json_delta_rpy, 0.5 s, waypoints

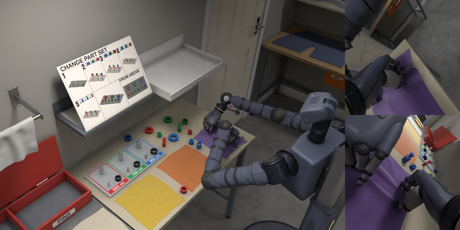R 641 58 17, 12 5 -99, -19 98 2, 29, tips 15 9 124, 21 61 127, 4 46 126, -12 47 121, -28 49 109. L 498 28 14, 13 0 -99, -19 98 -2, 0, tips 19 -53 116, 21 -61 124, 5 -38 120, -12 -47 121, -28 -88 110. Base. Camera -516 1280 1431, 62 -49 -62, -60 -80 4

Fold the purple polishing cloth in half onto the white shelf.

{"right": {"position": {"x": 0.8, "y": -3.0, "z": -4.4}, "rotation": {"roll": -0.6, "pitch": 0.1, "yaw": 0.0}, "grip": 0.00, "thumb": {"thumb_x": 2.0, "thumb_y": 39.1, "thumb_z": -8.0}, "index": {"index_x": -1.5, "index_y": -24.9, "index_z": -7.7}, "middle": {"middle_x": 1.0, "middle_y": -7.0, "middle_z": -4.0}, "ring": {"ring_x": 0.0, "ring_y": -0.2, "ring_z": -0.1}, "little": {"little_x": 0.5, "little_y": 0.3, "little_z": -0.1}}, "left": {"position": {"x": 0.0, "y": 0.1, "z": -2.1}, "rotation": {"roll": 0.2, "pitch": 0.2, "yaw": -0.1}, "thumb": {"thumb_x": 0.9, "thumb_y": -11.9, "thumb_z": -7.2}, "index": {"index_x": -1.2, "index_y": 15.0, "index_z": -6.0}, "middle": {"middle_x": -0.2, "middle_y": 1.3, "middle_z": -0.2}, "ring": {"ring_x": 0.0, "ring_y": 0.1, "ring_z": 0.0}, "little": {"little_x": 0.5, "little_y": -0.2, "little_z": 0.0}}}
